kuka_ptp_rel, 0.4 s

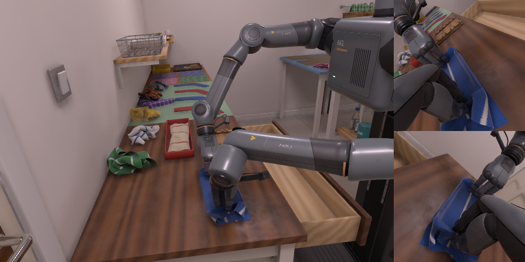R joints 94 27 -135 69 12 34 71, 567 22 819, 0 -2 -100, -8 100 -2, 1, tips 16 33 124, 24 51 125, 6 51 124, -13 48 121. L joints 37 54 -45 92 95 -65 -59, 552 189 818, 0 1 -100, -6 100 1, 0, tips 16 -35 124, 24 -50 125, 6 -50 125, -13 -47 121. Torso joints 662. Base. Camera 632 783 1325, -1 -91 -41, -100 5 -8

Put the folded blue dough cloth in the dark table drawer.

R: PTP_REL {A1 0.02, A2 0.17, A3 0.01, A4 0.11, A5 -0.05, A6 0.02, A7 -0.07}
R: GRIP(0.0)
R: SET_thumb({thumb_x -1.0, thumb_y -8.1, thumb_z 3.9})
R: SET_index({index_x 0.5, index_y 8.4, index_z 3.2})
R: SET_middle({middle_x 0.0, middle_y 7.0, middle_z 1.9})
R: SET_ring({ring_x -0.9, ring_y 4.5, ring_z 0.1})
L: PTP_REL {A1 -0.12, A2 0.25, A3 0.12, A4 0.25, A5 0.09, A6 -0.04, A7 0.00}
L: GRIP(0.4)
L: SET_thumb({thumb_x 0.2, thumb_y 4.9, thumb_z 1.1})
L: SET_index({index_x 0.4, index_y -6.9, index_z 1.7})
L: SET_middle({middle_x 0.0, middle_y -6.5, middle_z 0.9})
L: SET_ring({ring_x -0.9, ring_y -6.3, ring_z 1.3})
